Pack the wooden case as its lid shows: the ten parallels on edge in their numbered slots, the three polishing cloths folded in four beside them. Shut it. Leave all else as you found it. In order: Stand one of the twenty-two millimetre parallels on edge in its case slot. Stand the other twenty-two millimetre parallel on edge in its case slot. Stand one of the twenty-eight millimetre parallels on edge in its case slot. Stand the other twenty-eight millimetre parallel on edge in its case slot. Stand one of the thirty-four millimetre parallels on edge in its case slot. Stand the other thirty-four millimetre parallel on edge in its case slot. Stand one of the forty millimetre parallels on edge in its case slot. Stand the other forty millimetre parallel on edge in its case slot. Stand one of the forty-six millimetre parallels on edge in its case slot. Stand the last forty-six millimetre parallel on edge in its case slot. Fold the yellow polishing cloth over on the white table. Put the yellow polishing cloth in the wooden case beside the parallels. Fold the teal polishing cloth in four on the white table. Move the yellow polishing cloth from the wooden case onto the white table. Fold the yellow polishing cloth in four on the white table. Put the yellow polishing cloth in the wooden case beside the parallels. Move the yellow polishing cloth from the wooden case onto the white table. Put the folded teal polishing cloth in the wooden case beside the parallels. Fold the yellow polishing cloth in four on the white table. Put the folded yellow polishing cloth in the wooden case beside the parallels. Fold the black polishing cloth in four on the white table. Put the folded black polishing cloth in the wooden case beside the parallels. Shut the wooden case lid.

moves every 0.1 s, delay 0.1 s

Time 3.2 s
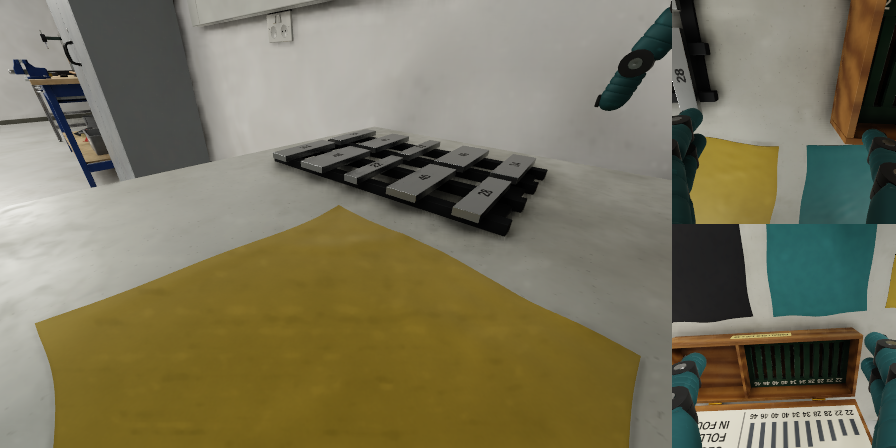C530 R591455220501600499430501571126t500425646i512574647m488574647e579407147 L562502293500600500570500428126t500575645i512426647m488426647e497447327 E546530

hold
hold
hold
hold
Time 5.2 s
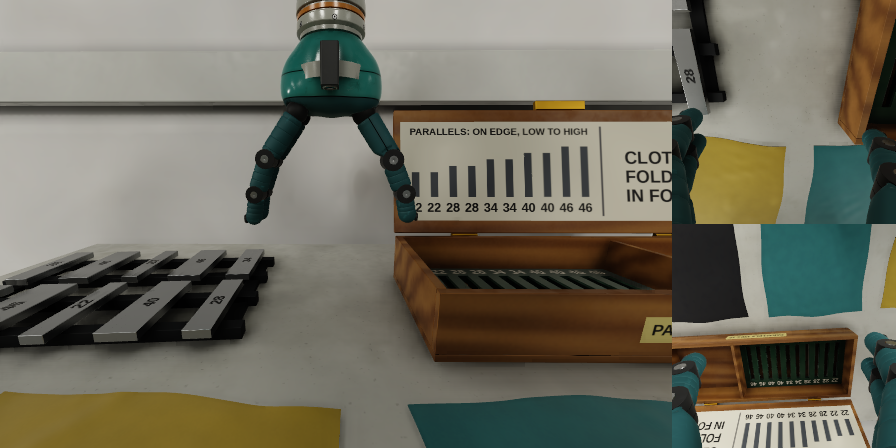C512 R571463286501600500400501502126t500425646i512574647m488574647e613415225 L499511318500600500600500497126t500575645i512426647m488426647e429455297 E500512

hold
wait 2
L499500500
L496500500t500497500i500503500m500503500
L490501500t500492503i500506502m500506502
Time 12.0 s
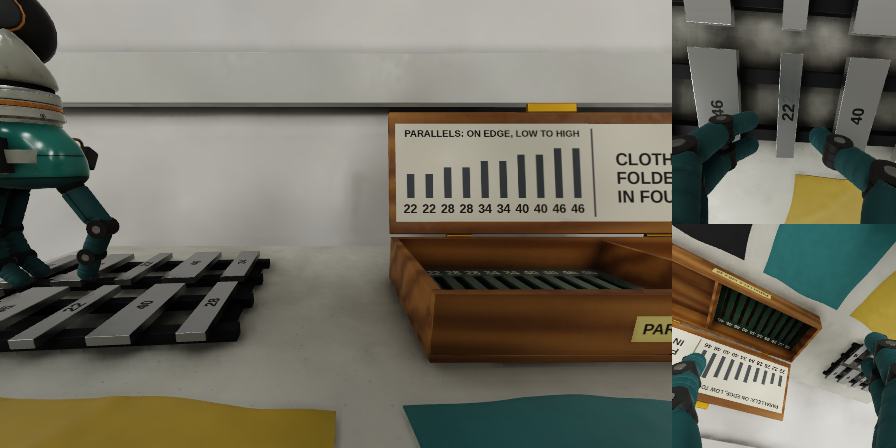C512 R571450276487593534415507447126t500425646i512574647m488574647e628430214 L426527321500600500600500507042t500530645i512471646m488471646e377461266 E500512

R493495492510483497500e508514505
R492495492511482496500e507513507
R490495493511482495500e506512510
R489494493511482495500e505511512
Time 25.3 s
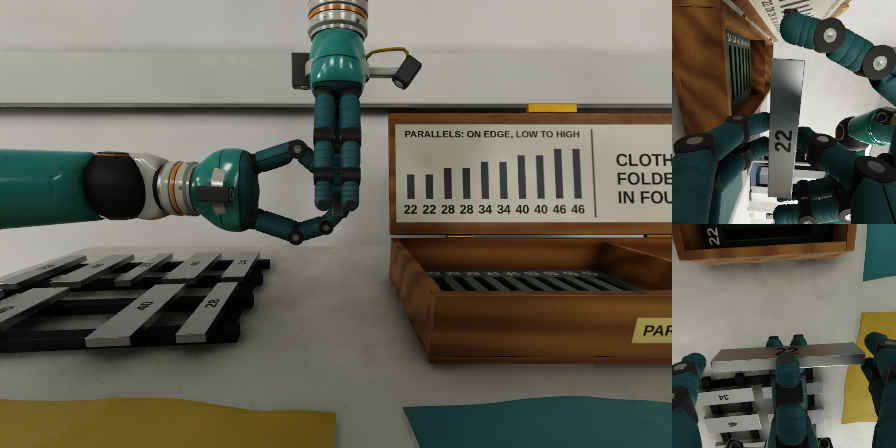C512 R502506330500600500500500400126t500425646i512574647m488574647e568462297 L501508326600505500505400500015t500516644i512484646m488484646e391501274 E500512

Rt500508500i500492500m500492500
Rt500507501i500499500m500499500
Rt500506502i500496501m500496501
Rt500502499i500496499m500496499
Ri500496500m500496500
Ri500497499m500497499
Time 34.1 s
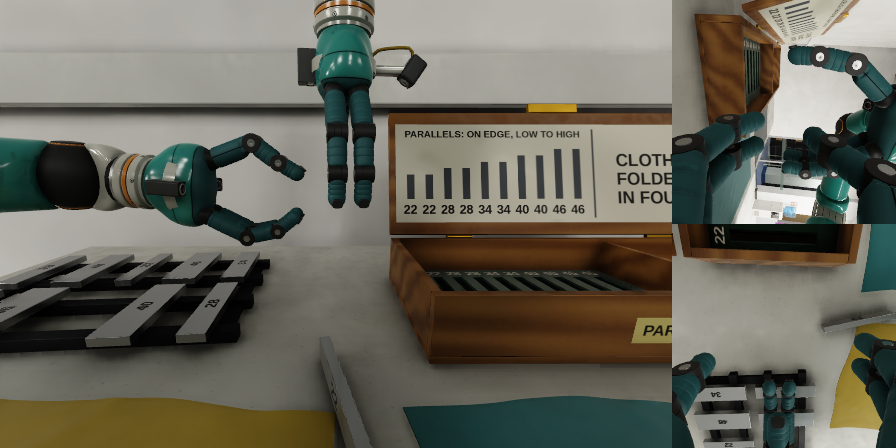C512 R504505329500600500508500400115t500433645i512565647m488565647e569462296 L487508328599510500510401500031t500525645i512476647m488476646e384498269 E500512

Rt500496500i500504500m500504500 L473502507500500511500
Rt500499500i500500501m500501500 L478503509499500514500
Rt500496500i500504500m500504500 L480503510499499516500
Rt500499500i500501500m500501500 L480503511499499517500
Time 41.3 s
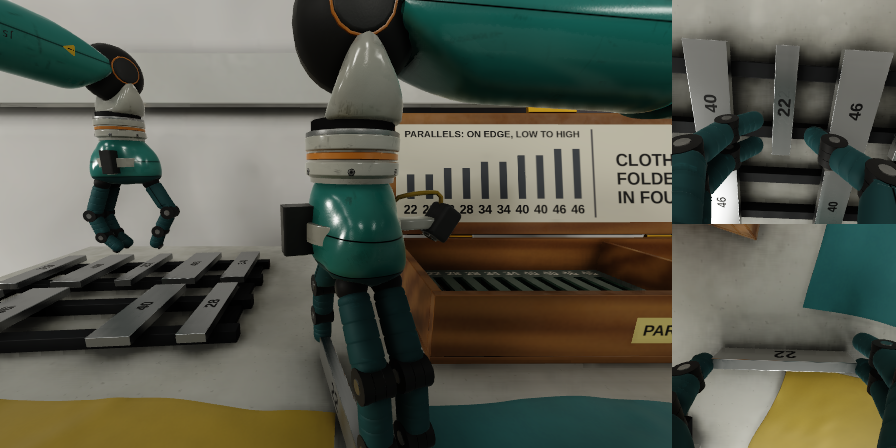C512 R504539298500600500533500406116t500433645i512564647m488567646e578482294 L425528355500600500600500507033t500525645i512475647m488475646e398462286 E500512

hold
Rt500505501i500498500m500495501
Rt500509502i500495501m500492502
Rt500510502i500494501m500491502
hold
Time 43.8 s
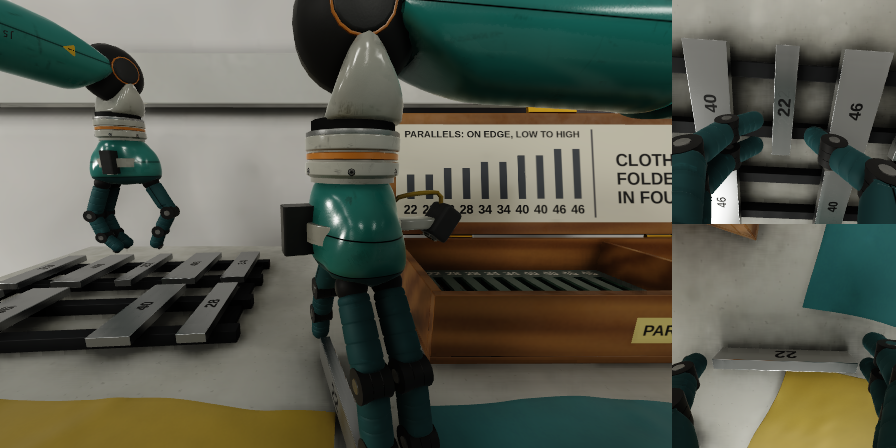C512 R504539298500600500533500406126t500426645i512572646m488572647e578482294 L425529355500600500600500507033t500525645i512475647m488475646e398462286 E500512

R500502500
R500504499500499500500
R500504499
R500503500
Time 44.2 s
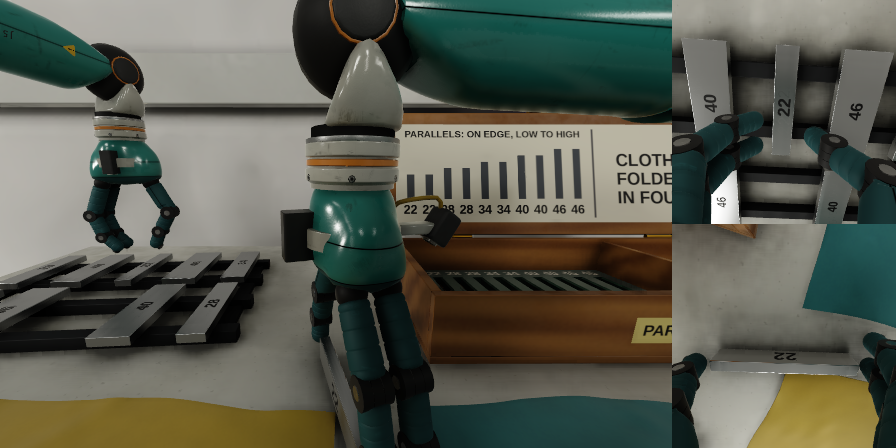C512 R504541297500600500534500406126t500426645i512572646m488572647e578482294 L425529355500600500600500507033t500525645i512475647m488475646e398462286 E500512

R500502500
hold
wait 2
Rt500509500i500491500m500492500
Rt500513500i500487500m500488500
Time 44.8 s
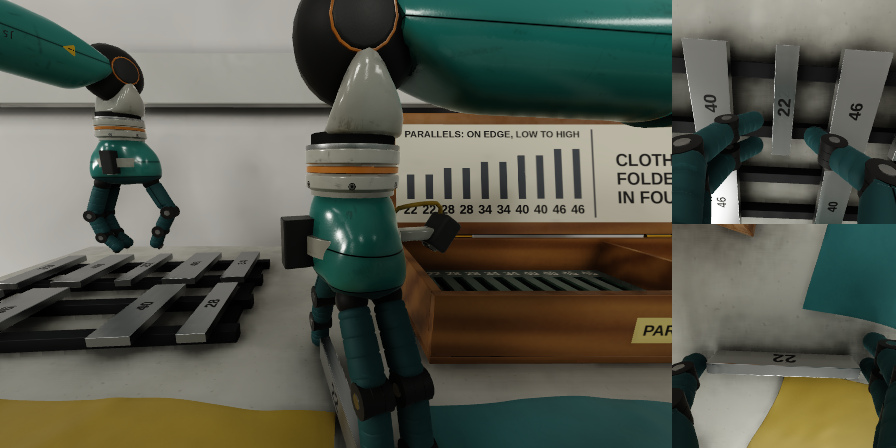C512 R504541297500600500534500406126t500426645i512572646m488572647e578483294 L425528355500600500600500507033t500525645i512475647m488475646e398462286 E500512

Rt500512500i500488500m500489500
Rt500502501i500498500m500501500
Rt500502502i500501501m500495502
Rt500507503i500497502m500490503
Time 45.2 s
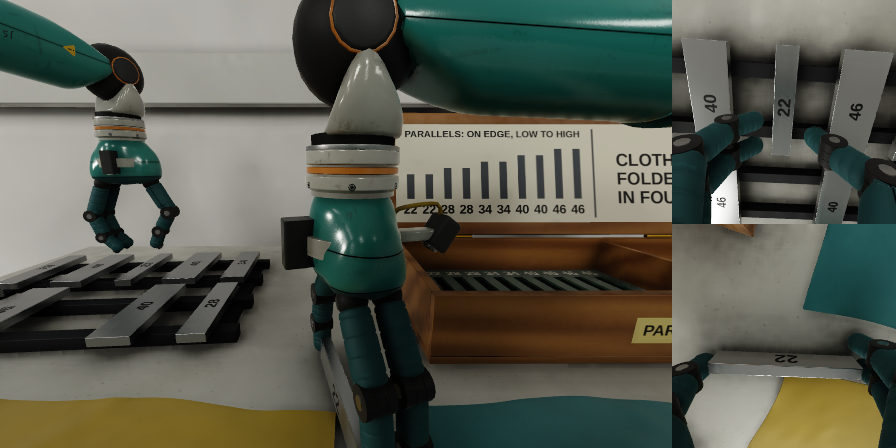C512 R504541297500600500534500406113t500434645i512560647m488567646e578483294 L425529355500600500600500507033t500525645i512475647m488475646e398462286 E500512

Rt500512503i500492502m500486503
hold
Rt500513502i500493500m500485502
Ri500495500m500484503
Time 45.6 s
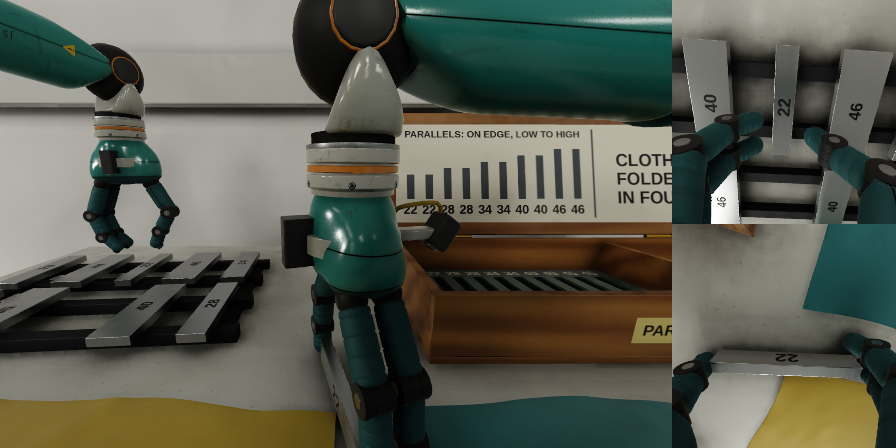C512 R504541297500600500534500406109t500435646i512556649m488567647e578483294 L425528355500600500600500507033t500525645i512475647m488475646e398462286 E500512

Rm500483503
Rt500512501i500498500m500481503
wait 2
R500499500
R500497500
R500496500
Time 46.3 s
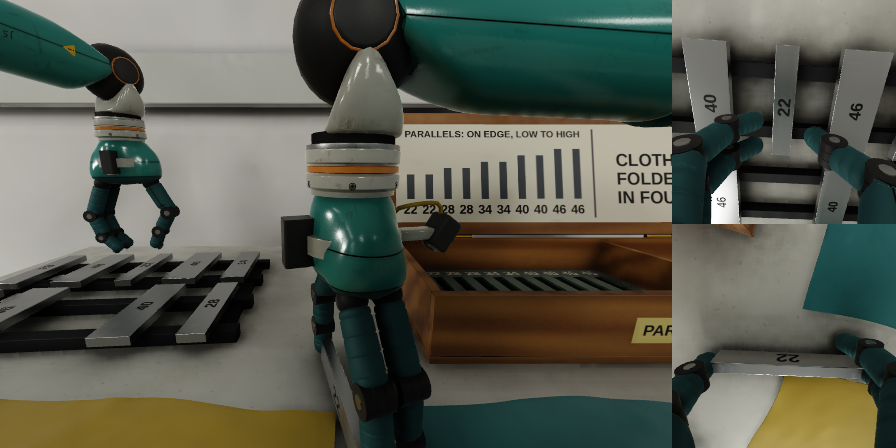C512 R504541297500600500534500406106t500436646i512550648m488568646e578483294 L425529355500600500600500507033t500525645i512475647m488475646e398462286 E500512

R500496500
R500496500
hold
R500498500
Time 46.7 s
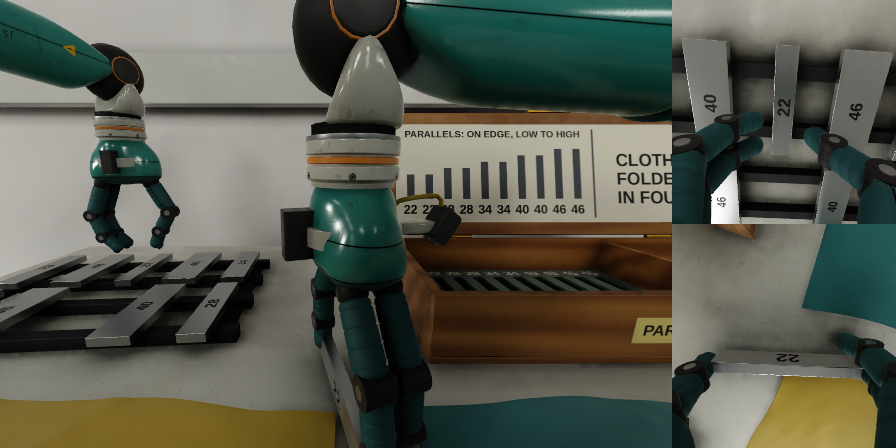C512 R504540297500600500534500406106t500436646i512550648m488568646e578482294 L425528355500600500600500507033t500525645i512475647m488475646e398462286 E500512

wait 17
Rt500511502m500480503
hold
hold
hold
hold
hold
hold
hold
hold
hold
hold
hold
R500498500
R500495501
R500492501
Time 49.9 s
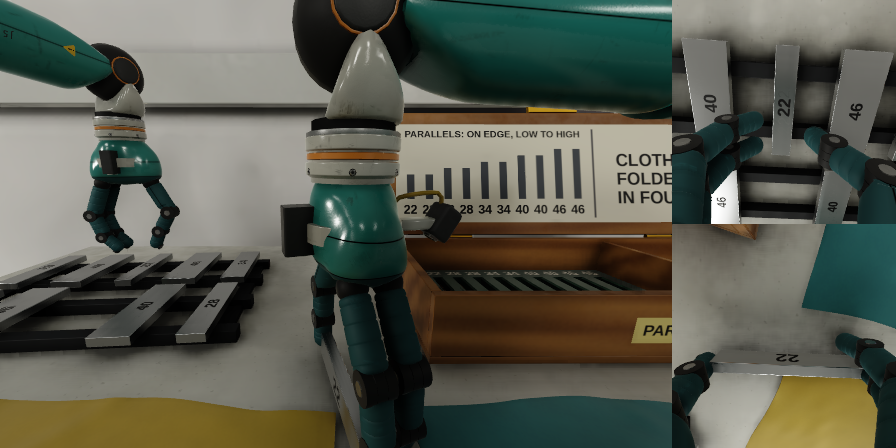C512 R504539297500600500534500406106t500436646i512550648m488567646e578482294 L425529355500600500600500507033t500525645i512475647m488475646e398462286 E500512

R501488502
R501484503
R501480504
R502478504
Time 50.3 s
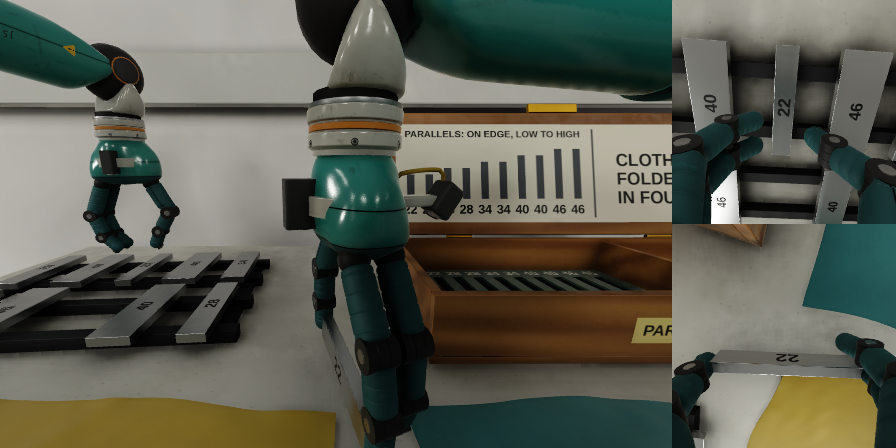C512 R504534298500600500534500406106t500436646i512550648m488567646e578479295 L425528355500600500600500507033t500525645i512475647m488475646e398462286 E500512

R502477505
R503478506
R505481507500501500500
R507484510500502500500
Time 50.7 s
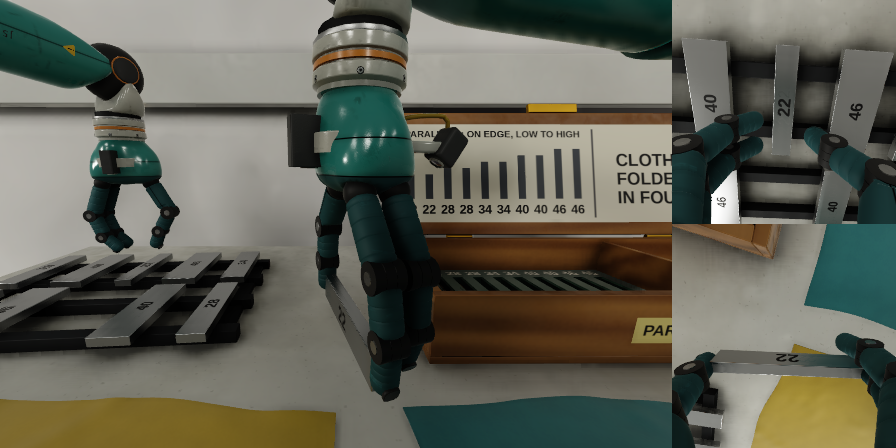C512 R505525300500600500534500406106t500436646i512550648m488567646e579474295 L425528355500600500600500507033t500525645i512475647m488475646e398462286 E500512

R509488512500503500500
R511492515500503500500
R514496516500504500500m500479503
R516499518500505500500
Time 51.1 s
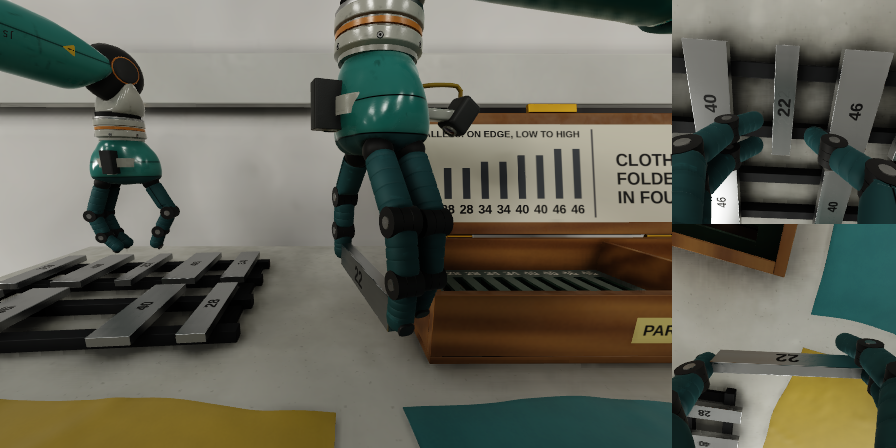C512 R509519306500600500530500405106t500436646i512550648m488567646e582471294 L425529355500600500600500507033t500525645i512475647m488475646e398462286 E500512

R516500519500505500500
R515499519500504500500
R515499518500504500500e510495496
R516499518501505500500
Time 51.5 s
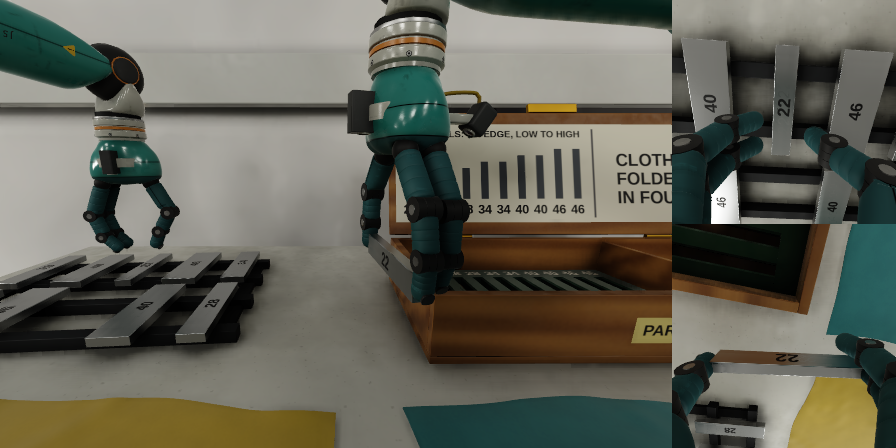C512 R516519314500600500523500403106t500435646i512550648m488567646e587471292 L425529355500600500600500507033t500525645i512475647m488475646e398462286 E500512

R516499519501505500500
R516500519500505500500
R515500519500504500500
R515501518500503500500
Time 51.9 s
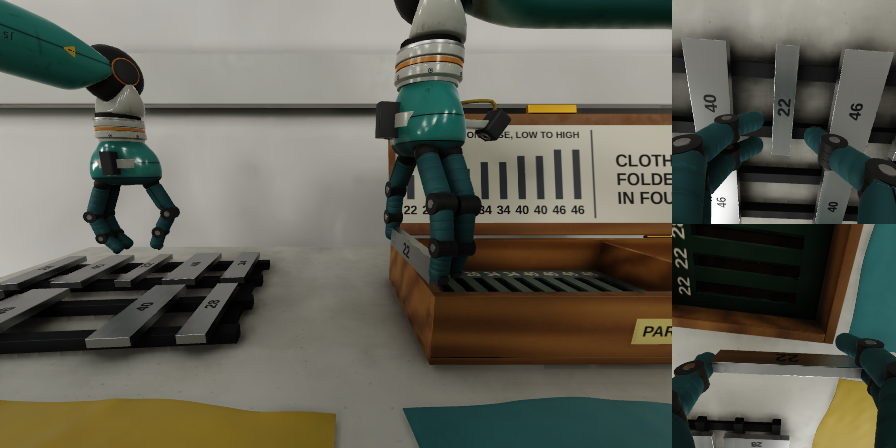C512 R524519322500600500516500401106t500435646i512550648m488567646e591470291 L425529355500600500600500507033t500525645i512475647m488475646e398462286 E500512

R515501518500503500500
R515501518500503500500
R512501517501502500500
R510502514501501500500
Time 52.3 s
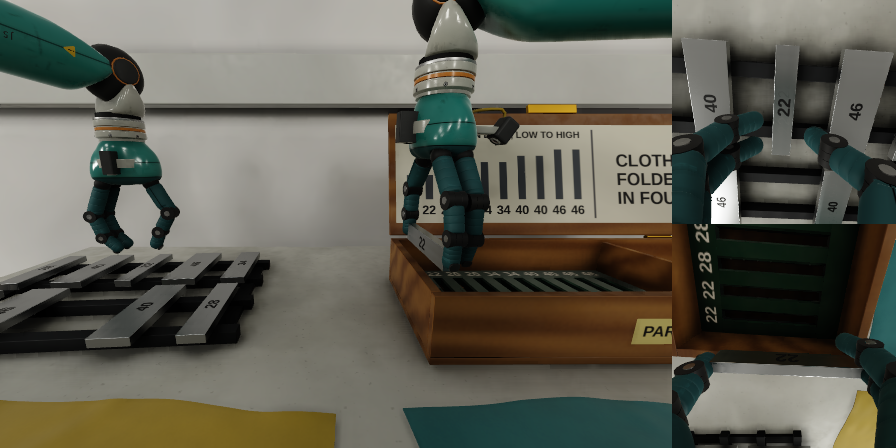C512 R530520330500600500511500401106t500435646i512550648m488567646e593470290 L425529355500600500600500507033t500525645i512475647m488475646e398462286 E500512

R507501510500501500500
R505501506
R502500503
R501500502
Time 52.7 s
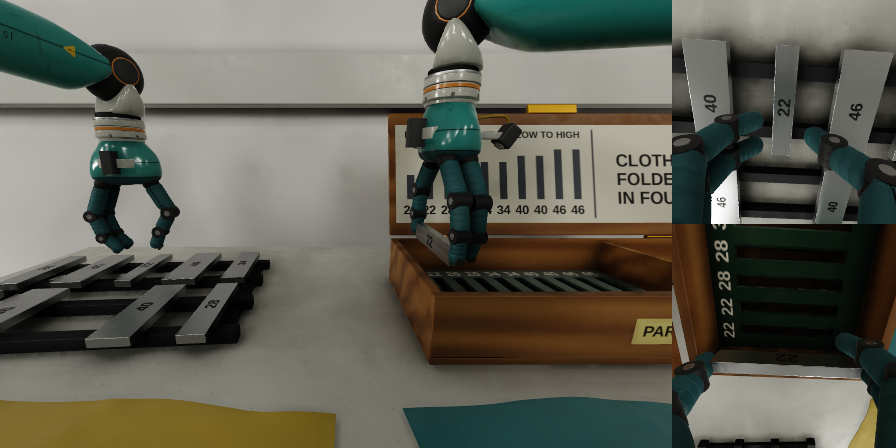C512 R534521334500600500510500400106t500435646i512550648m488567646e593470290 L425529355500600500600500507033t500525645i512475647m488475646e398462286 E500512

hold
R500499500
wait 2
R500500500
R500502499
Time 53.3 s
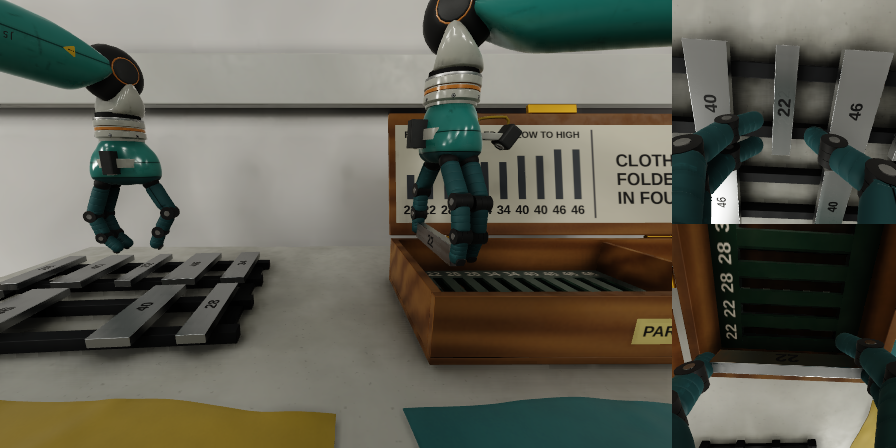C512 R534521335500600500510500400106t500435646i512550648m488567646e593471290 L425529355500600500600500507033t500525645i512475647m488475646e398462286 E500512

R500505498
R501508498
R501511498
R500513498
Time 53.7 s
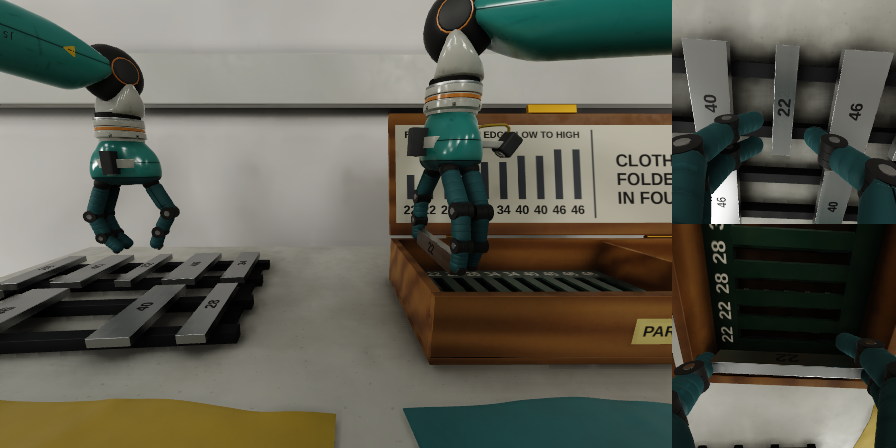C512 R535524334500600500510500400106t500435646i512550648m488567646e594472290 L425529355500600500600500507033t500525645i512475647m488475646e398462286 E500512

R500513498
R500513499
R500512500
R500510500
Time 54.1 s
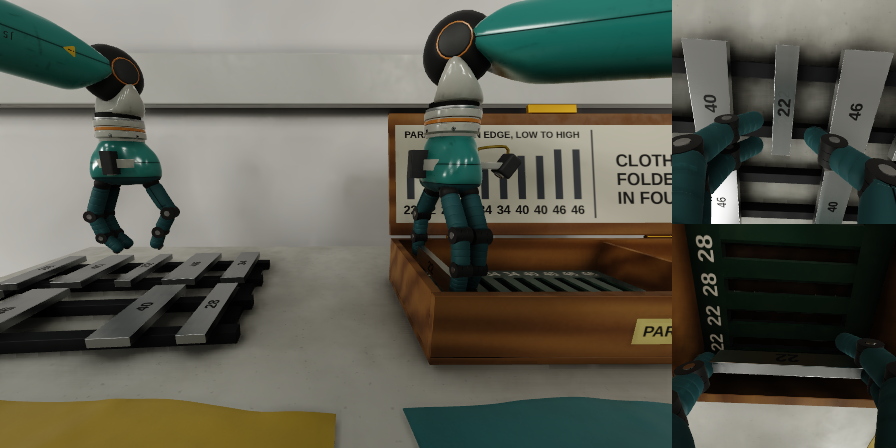C512 R535530333500600500510500400106t500435646i512550648m488567646e594475289 L425529355500600500600500507033t500525645i512475647m488475646e398462286 E500512

R500506500
R500503500
hold
hold
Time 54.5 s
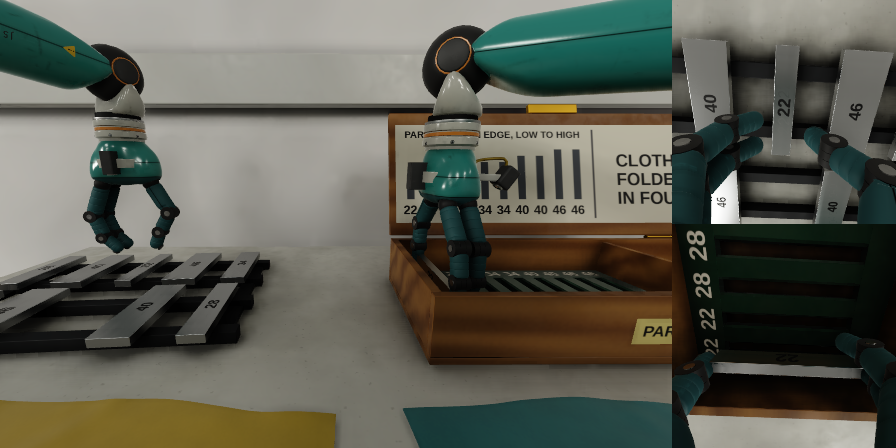C512 R535533334500600500510500400106t500435646i512550648m488567646e594477289 L425529355500600500600500507033t500525645i512475647m488475646e398462286 E500512

hold
R500500500
hold
R499502500
R499504500
R500504500
R500504500
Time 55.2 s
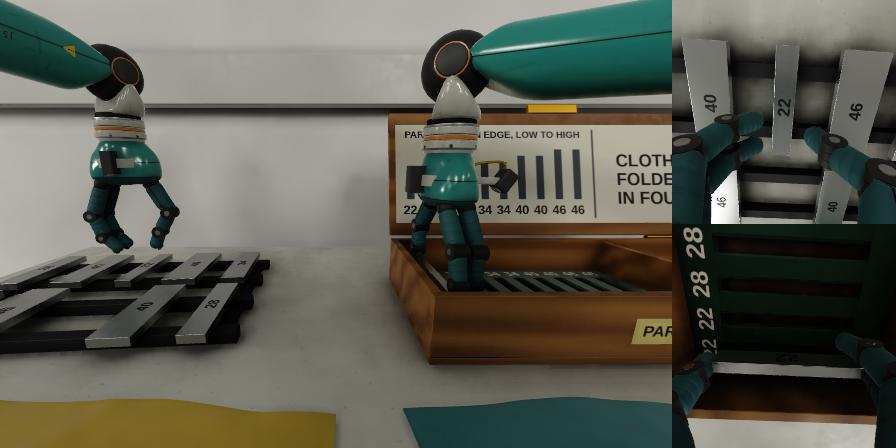C512 R534534334500600500510500400106t500435646i512550648m488567646e594477289 L425529355500600500600500507033t500525645i512475647m488475646e398462286 E500512

R500504500
R500505500
R500504500
R500503500
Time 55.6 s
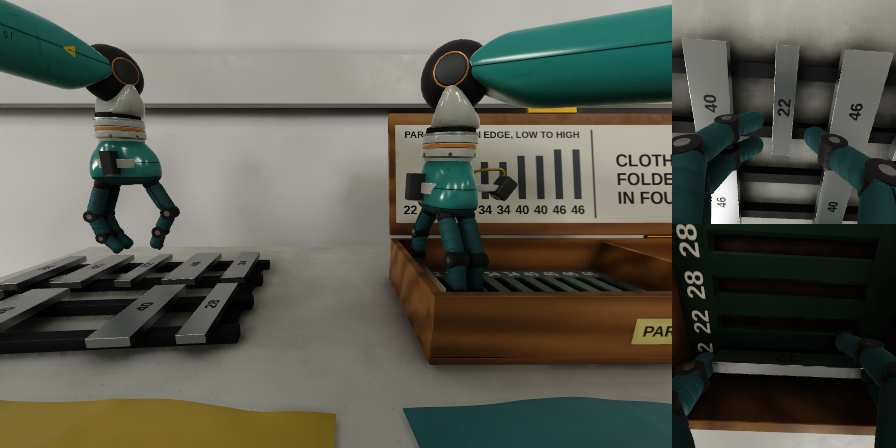C512 R534536334500600500510500400106t500435646i512550648m488567646e594478289 L425529355500600500600500507033t500525645i512475647m488475646e398462286 E500512

R500502500
hold
hold
R500501499
hold
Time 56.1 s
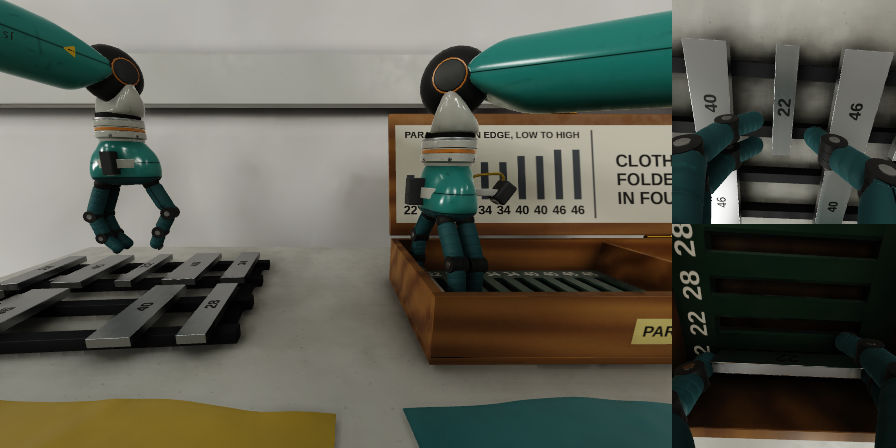C512 R534537334500600500510500400106t500435646i512550648m488567646e594479289 L425529355500600500600500507033t500525645i512475647m488475646e398462286 E500512

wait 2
Rt500506501m500489502
Rt500501500m500500501
Rt500499500i500502500m500502500
Rt500497500i500503500m500503500
Rt500496500i500505500m500503500
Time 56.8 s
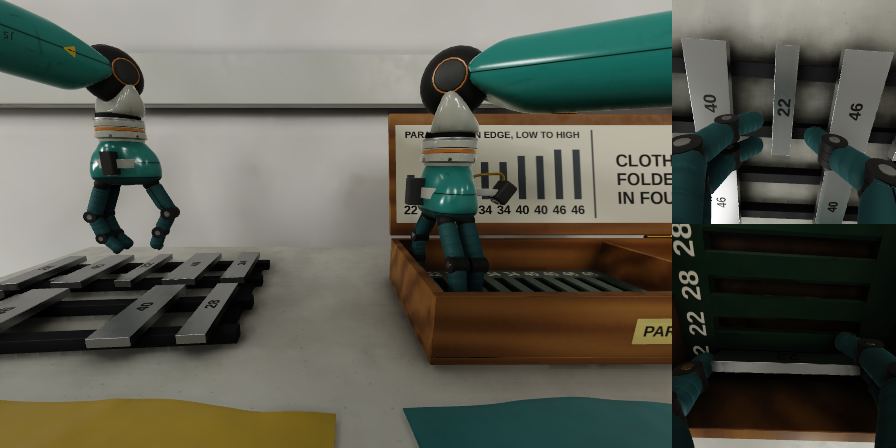C512 R534537334500600500510500401109t500434645i512550648m488569646e594479289 L425529355500600500600500507033t500525645i512475647m488475646e398462286 E500512

Rt500493500i500515500m500505500
R500501500t500494500i500523498
Ri500524497m500501501
R500501500t500499500i500516496m500498500
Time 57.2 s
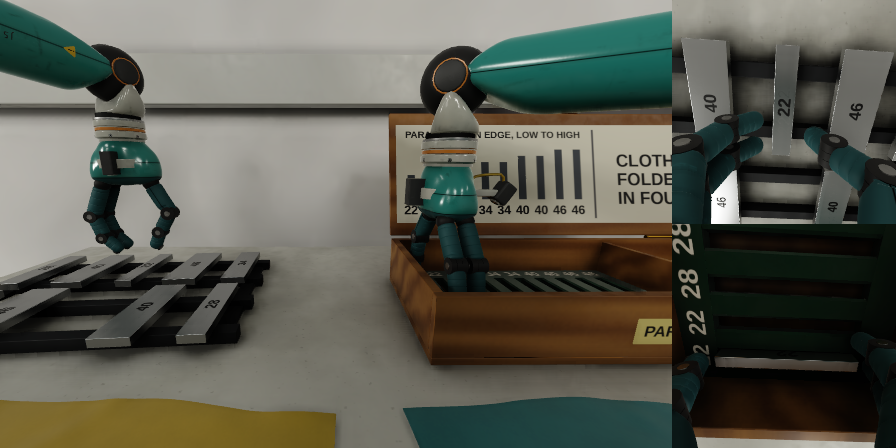C512 R534537333500600500510500400126t500427645i512567648m488574646e594479289 L425529355500600500600500507033t500525645i512475647m488475646e398462286 E500512

Ri500502499
Rt500501500i500496501m500498500
hold
hold
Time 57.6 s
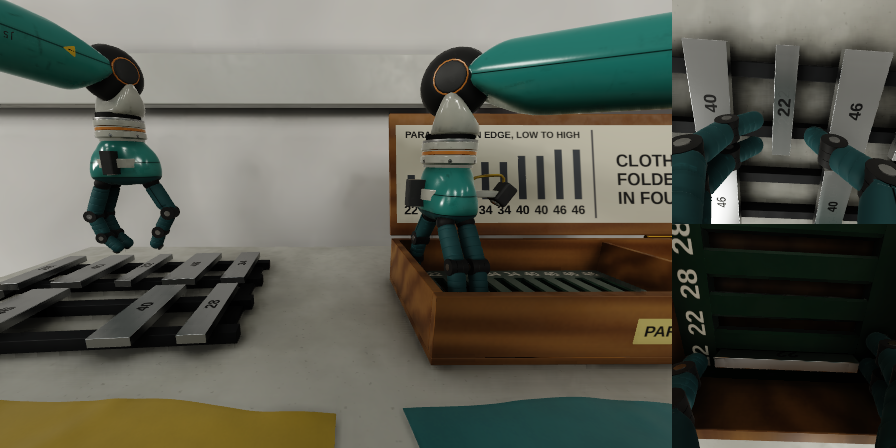C512 R534537333500600500510500400126t500427645i512573646m488572646e594479289 L425529355500600500600500507033t500525645i512475647m488475646e398462286 E500512

hold
Rt500499500m500501500
Ri500501500
Rt500498500m500502500
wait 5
R500498500
R500495500e500493501
R500487500
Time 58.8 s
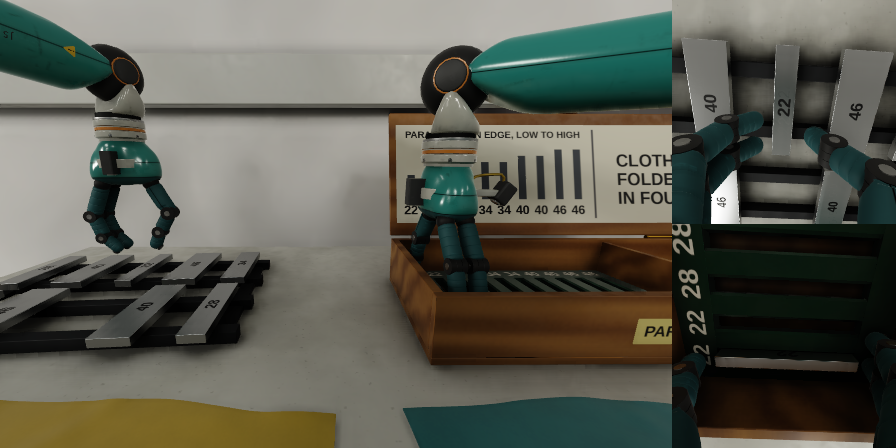C512 R534537333500600500510500400126t500425645i512574647m488574646e594479289 L425529355500600500600500507033t500525645i512475647m488475646e398462286 E500512

R500479500
R500474500
R500472500
R500474500
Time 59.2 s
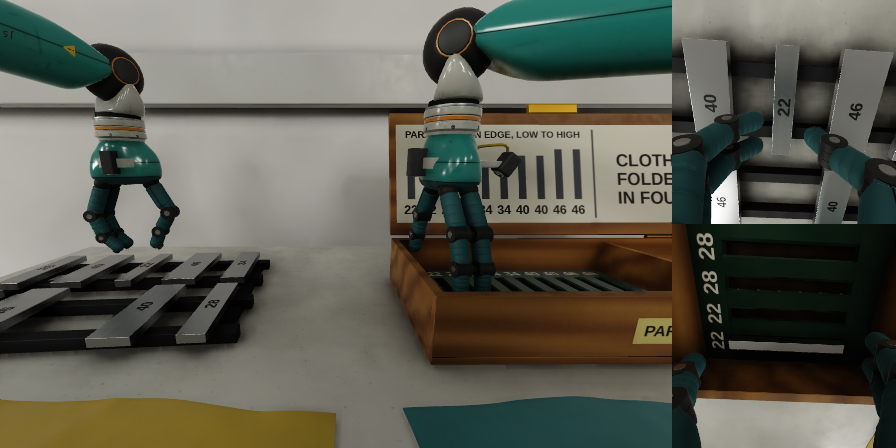C512 R534527334500600500510500400126t500425645i512574647m488574646e594474289 L425529355500600500600500507033t500525645i512475647m488475646e398462286 E500512

R500477500
R501485500
R500493500
R500498500
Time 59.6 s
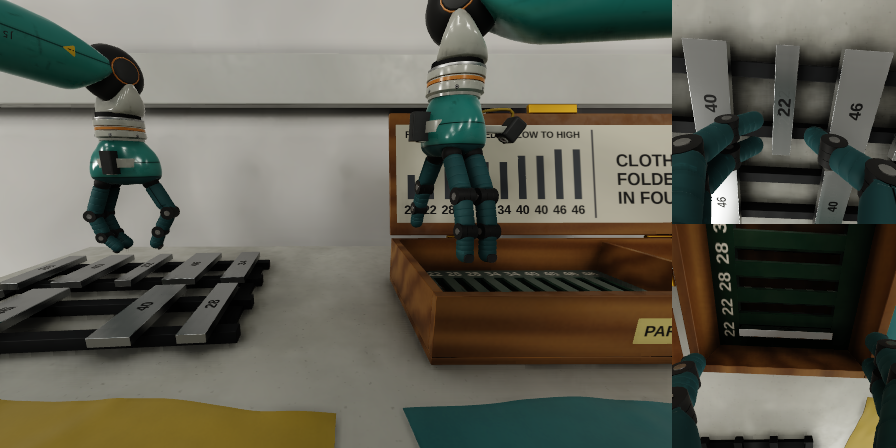C512 R534519333500600500510500400126t500425645i512574647m488574646e594469289 L425529355500600500600500507033t500525645i512475647m488475646e398462286 E500512

R500499500
hold
hold
R500500500500501500500
R499500500500504500500t500501500i500499500m500499500
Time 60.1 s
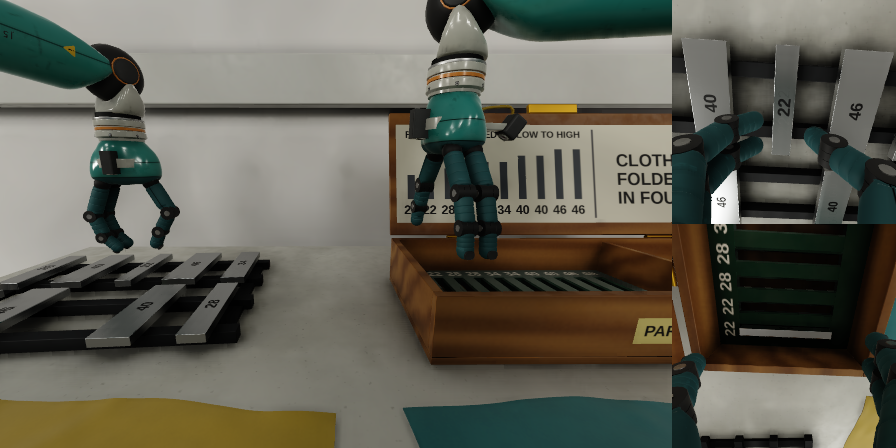C512 R534518333500600500510500400126t500425645i512574647m488574646e594469289 L425529355500600500600500507033t500525645i512475647m488475646e398462286 E500512

R497498500500511500500t500506502i500496502m500495502
R496497500500517500500t500504500i500497500m500496500
R495496500500524500500t500507503i500494502m500494502 L500501500
R493496500499528500500t500517504i500487503m500487503
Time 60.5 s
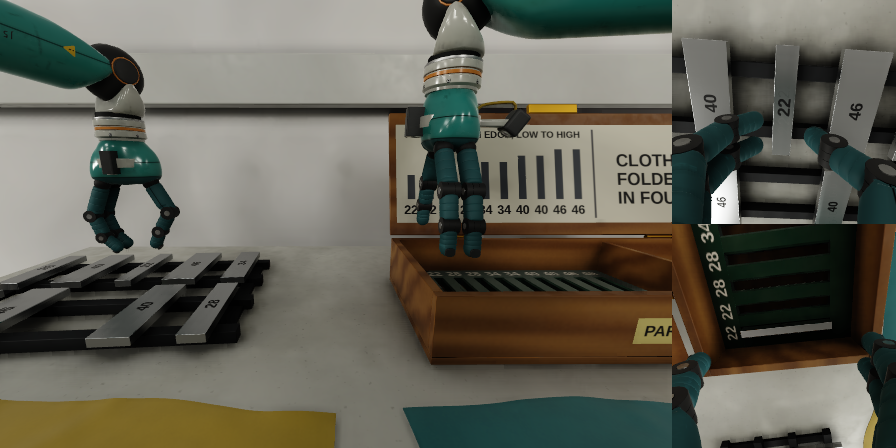C512 R533518333500600500490500401124t500429646i512571648m488570647e593469290 L425529355500600500600500507033t500525645i512475647m488475646e398462286 E500512

R492495500499530500500t500502499i500497499m500498499 L500502500
R493495500500530500500t500505501i500497501m500496501e495494502 L500502500
R494495500500531500500t500492496i500505497m500504497 L500503500
R493495499499531500500t500498499i500501499m500501499 L500503500
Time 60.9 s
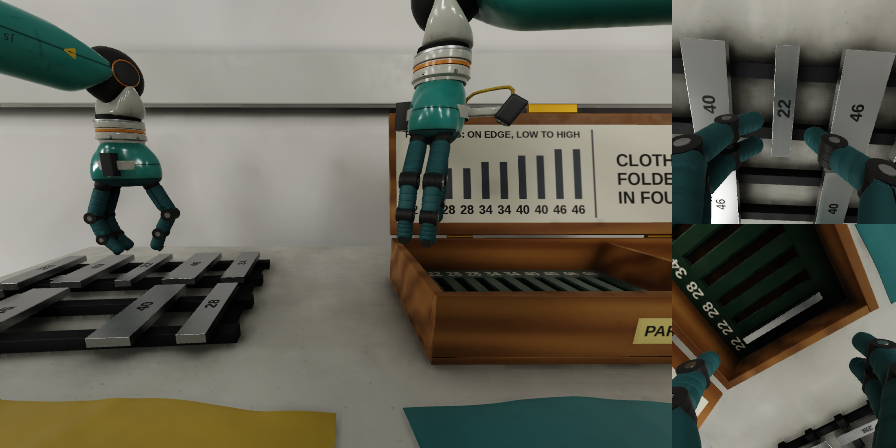C512 R530515334500600500447500415111t500436648i512565649m488564648e591468291 L425529355500600500600500507033t500525645i512475647m488475646e398463286 E500512

R493495499499530500500t500511501i500491501m500491501 L499503500
R493495500500531500500t500504499i500498499m500497499 L499503501
R493495500500531500500t500503498i500498499m500498499 L500504501
R493495500500531500500i500500498m500500498 L500505500
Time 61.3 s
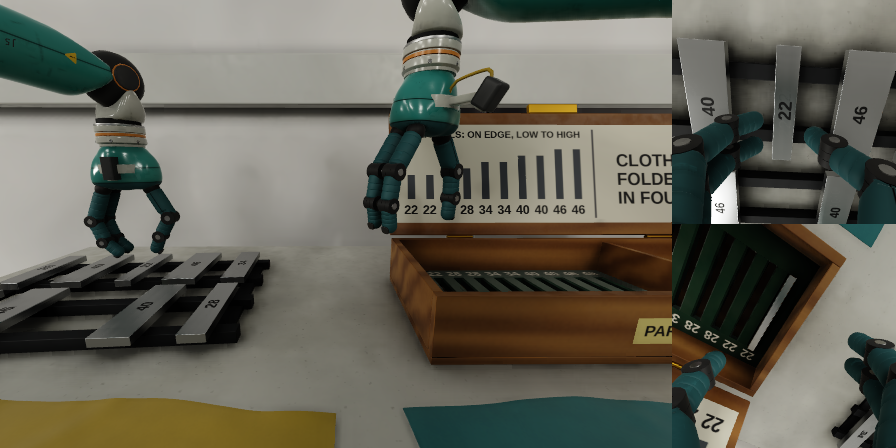C512 R527513333500600500414500449102t500441647i512561648m488560648e588467292 L425531355500600500600500507033t500525645i512475647m488475646e398463286 E500512

R493495500499531500500t500500499i500498499m500497499 L500505500
R493495500499531500500t500502500i500496500m500495500e493494502 L500505500
R493495499500531500500t500504500i500495500m500495500 L500505500
R493495499500531500500t500504500i500495500m500494500 L500504500
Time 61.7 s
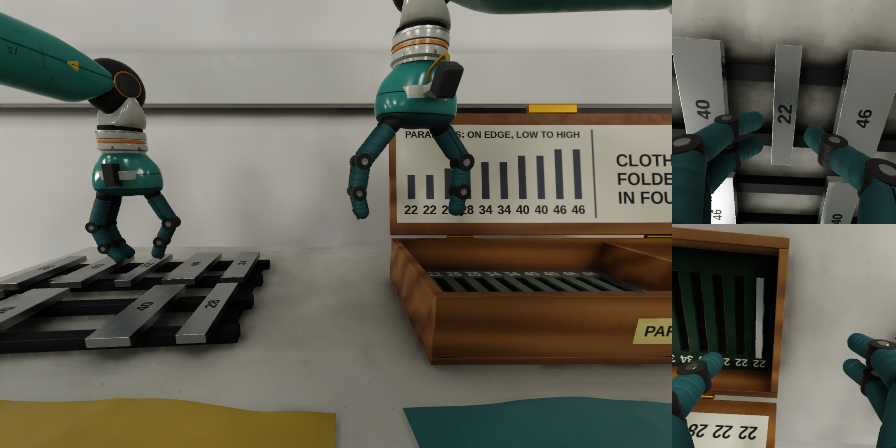C512 R524511333500600500400500493101t500440646i512559647m488557646e585465293 L425533355500600500600500507033t500525645i512475647m488475646e399464286 E500512

R493496500500531500500i500495500 L500505500
R493495501500531500500t500502500i500495500m500495500 L500504501
R493495500499530500500t500502500i500495500 L500504500
R493495499499530500500t500507500i500495500m500495500 L500504500
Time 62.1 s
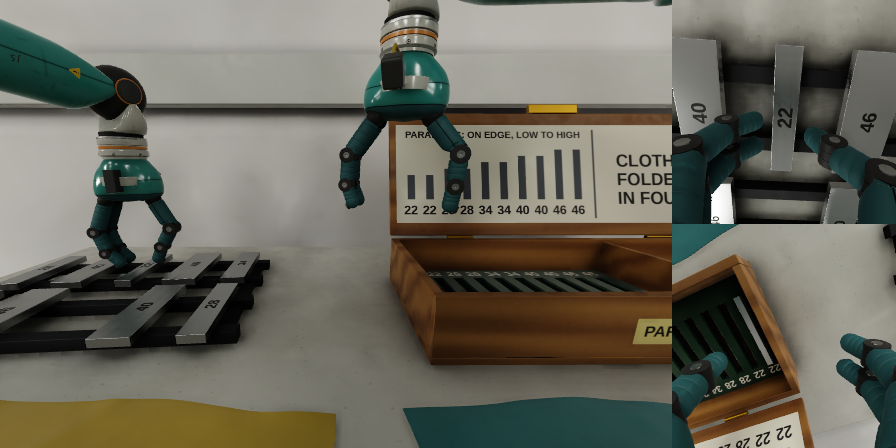C512 R521509333500600500408500539092t500444645i512553647m488552646e583464294 L425535355500600500600500507033t500525645i512475647m488475646e399465286 E500512

R493495499500531500500t500504500i500495500e495494501 L500504500
R492495500500532500500t500504500i500495500m500495500e494493501 L500504500
R493495500500532500500t500502500i500495500 L500504500
R493495500500531500500t500507500i500495500m500495500 L500503500i500501500
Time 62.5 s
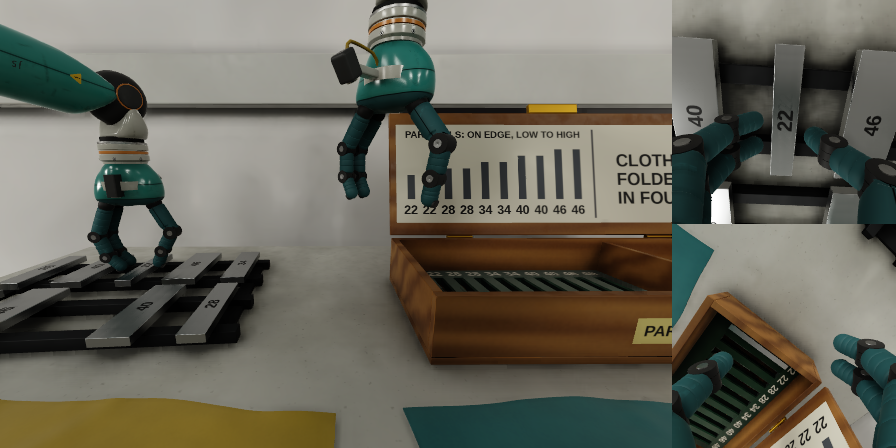C512 R517507333500600500436500577082t500449645i512548647m488547646e580462294 L425537355500600500600500507033t500525645i512475647m488475646e399466287 E500512

R493495500499531500500t500504500i500495500 L500503500
R493495500499531500500t500507500i500495500m500495500 L500503500
R493495500500530500500t500502500i500496500m500496500 L500503500
R493495500500530500500t500506500i500495500m500495500 L500502500
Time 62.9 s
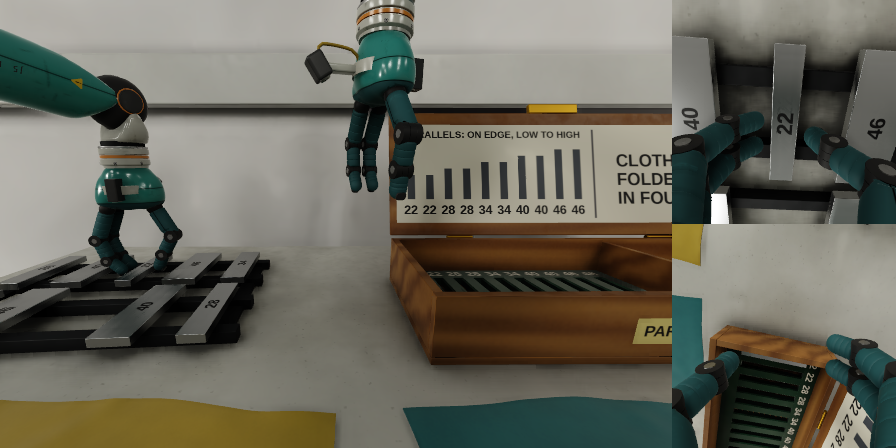C512 R514505333500600500478500597070t500455645i512542647m488542646e577460295 L425538355500600500600500507033t500525645i512476647m488475646e399467287 E500512

R493495500500531500500i500496500m500496500 L500502500i500499500
R493495499500531500500t500505500i500495500m500495500e495492500 L500502500
R493495499500531500500t500505500i500496500m500496500 L500502500
R493495500500531500500t500505500i500495500m500495500 L500502500
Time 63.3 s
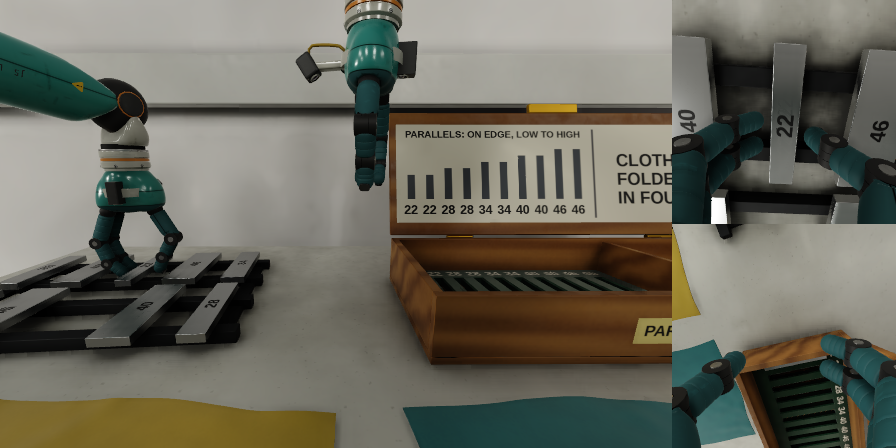C512 R511502333500600500524500597061t500460645i512537647m488537646e574458295 L425539355500600500600500507033t500525645i512475647m488475646e399467287 E500512

R493496500499530500500t500505500i500496500m500496500
R493495500499530500500t500505500i500495500m500495500 L500502500
R493495500500531500500t500505500i500496500m500496500
R493495500500531500500
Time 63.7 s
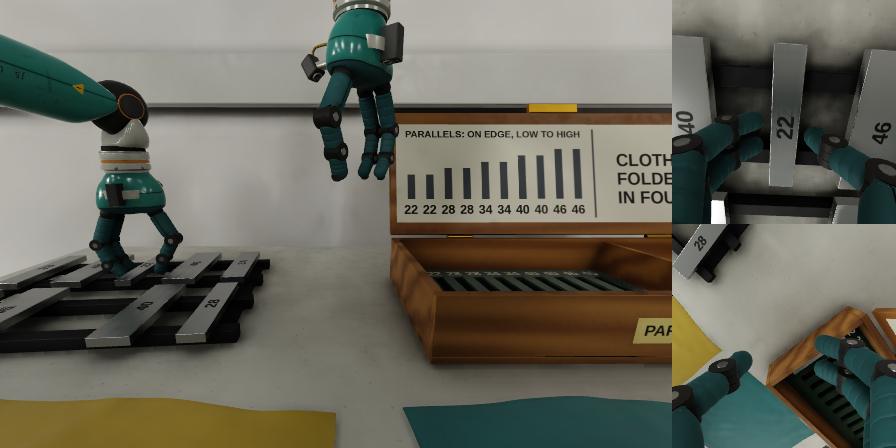C512 R508500333500600500565500576050t500466646i512532647m488532646e571456295 L425540355500600500600500507033t500525645i512475647m488475646e399468287 E500512

R493495500500531500500t500515497i500488498m500489498 L500501500
R493495500500531500500t500505500i500495500m500495500
R493495499500530500500t500504500i500496500m500496500
R493496499500529500500t500504500i500497500m500497500e493493500 L500501500m500500501
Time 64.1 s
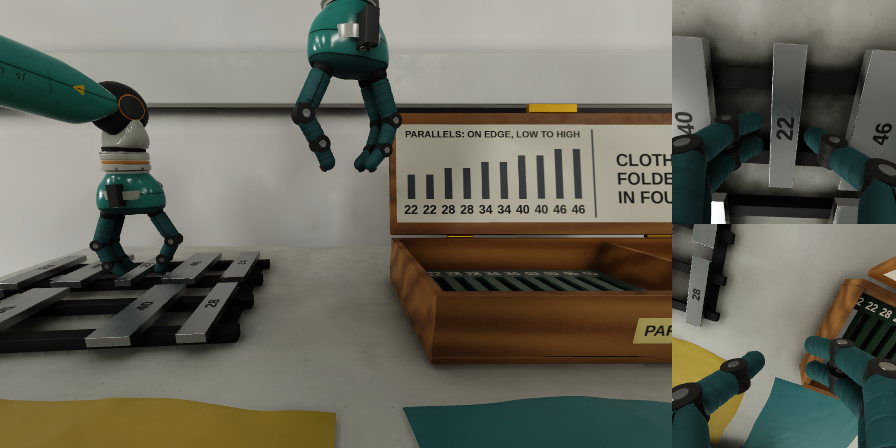C512 R505498333500600500593500538033t500475645i512525646m488525646e568455296 L425540356500600500600500507033t500525645i512475647m488475646e399468287 E500512

R494496500499526500500t500502501i500498501m500498501e494493499
R495496500499521500500t500508498i500494499m500494499
R497498500500513500500t500517494i500486496m500486496
R499500500500507500500t500498500i500501500m500500501 L500501499
